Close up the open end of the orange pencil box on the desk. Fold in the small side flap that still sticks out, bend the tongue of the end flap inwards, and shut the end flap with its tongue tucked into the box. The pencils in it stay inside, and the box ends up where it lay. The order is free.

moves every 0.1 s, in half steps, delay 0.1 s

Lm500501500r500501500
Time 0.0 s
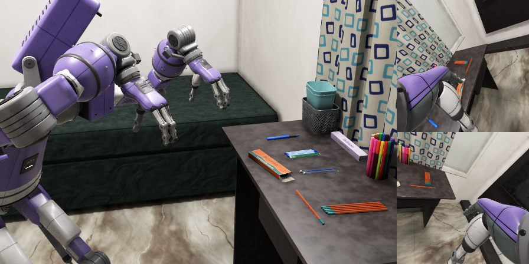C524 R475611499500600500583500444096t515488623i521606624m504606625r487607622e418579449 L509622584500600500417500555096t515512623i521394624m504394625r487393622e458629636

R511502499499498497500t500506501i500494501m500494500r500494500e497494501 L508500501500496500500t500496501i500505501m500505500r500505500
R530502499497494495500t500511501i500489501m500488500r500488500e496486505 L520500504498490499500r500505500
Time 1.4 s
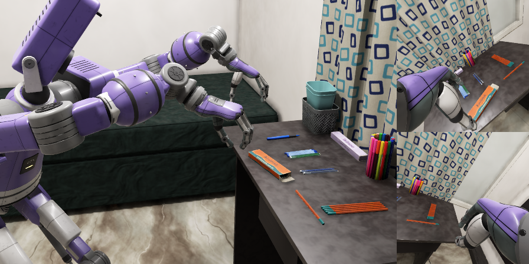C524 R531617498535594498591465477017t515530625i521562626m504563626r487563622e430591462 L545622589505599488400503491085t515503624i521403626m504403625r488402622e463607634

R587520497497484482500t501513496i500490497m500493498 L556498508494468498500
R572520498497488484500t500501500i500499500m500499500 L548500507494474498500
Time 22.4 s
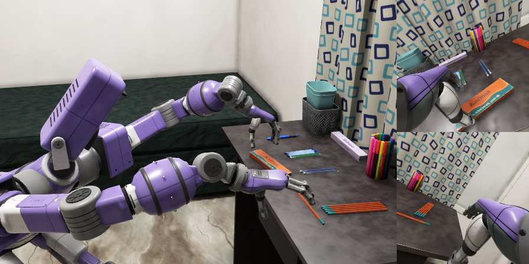C524 R554649476549587505587451496096t515488623i521606624m504606626r487607622e440638453 L558657591508598485404504473079t515501625i521406626m504407626r488408622e472643627

L501474498r500491500
L500492500i500496499r500494500
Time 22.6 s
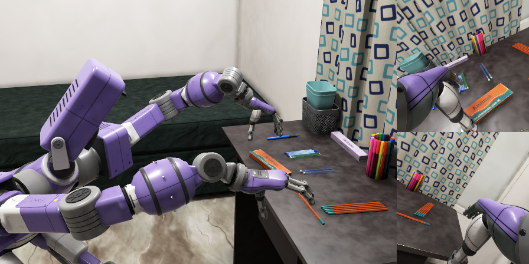C524 R555649476549587505587451496096t515488623i521606624m504606626r487607622e440638453 L558652590508598484404504473096t515510623i521397625m504397625r488398622e472640626

hold
hold
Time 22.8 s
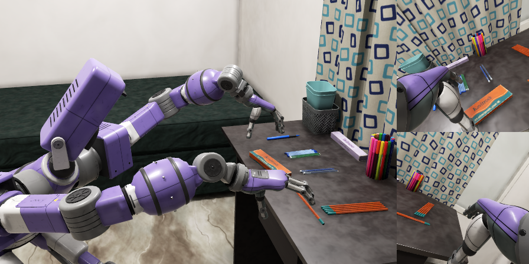C524 R554649476549587505587451496096t515488623i521606624m504606626r487607622e440638453 L558652590508598484404504473096t515512623i521394624m504394625r488394622e472640626

hold
L500500500
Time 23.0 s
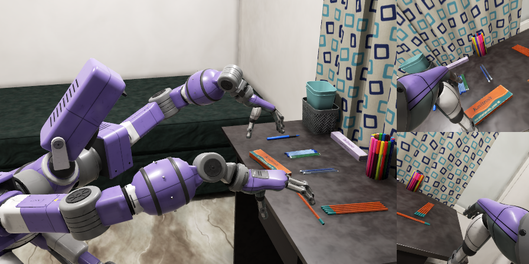C524 R554649476549587505587451496096t515488623i521606624m504606626r487607622e440638453 L558652590508598484404504473096t515512623i521394624m504394625r488393622e472640626

hold
hold
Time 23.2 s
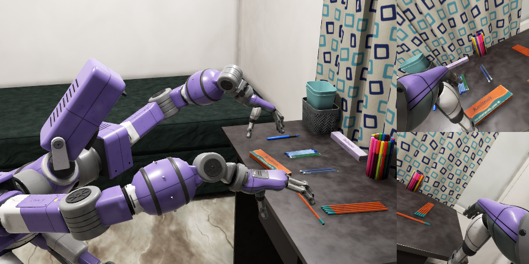C524 R554649476549587505587451496096t515488623i521606624m504606626r487607622e440638453 L558652590508598484404504473096t515512623i521394624m504394625r488393622e472640626

hold
hold
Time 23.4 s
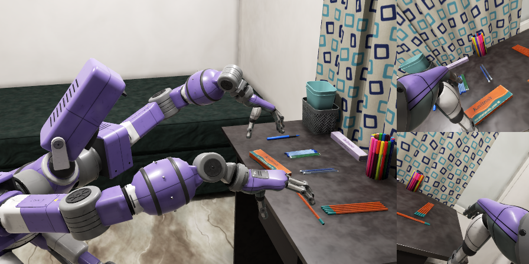C524 R554649476549587505587451496096t515488623i521606624m504606626r487607622e440638453 L558652590508598484404504473096t515512623i521394624m504394625r488393622e472640626

hold
hold
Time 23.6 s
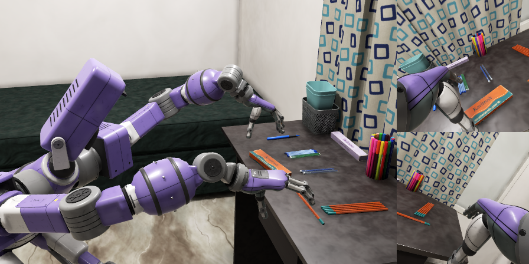C524 R554649476549587505587451496096t515488623i521606624m504606626r487607622e440638453 L558652590508598484404504473096t515512623i521394624m504394625r488393622e472640626

hold
hold
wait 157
done
